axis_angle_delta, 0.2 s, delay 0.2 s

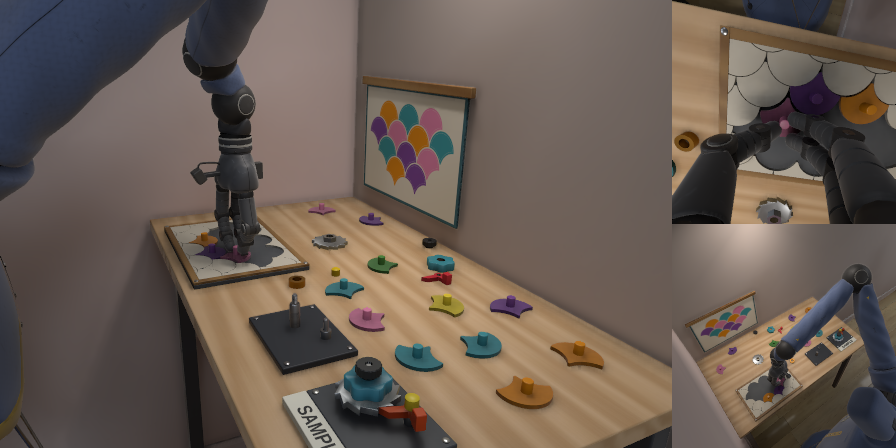R 556 28 38, 1 1 -100, -3 100 0, 6, tips 0 -15 176, 15 14 178, -15 13 178. Base. Camera 224 -878 395, 49 81 -32, 86 -51 2

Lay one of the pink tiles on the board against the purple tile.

position: -0.4 0.0 -0.3; rotation: 0.05 0.05 1.00 1.0; gripper: 0.0; thumb: 0.0 0.3 -0.1; index: 0.0 -0.4 -0.1; middle: 0.0 0.1 0.0
base: 0.0 0.0 0.0
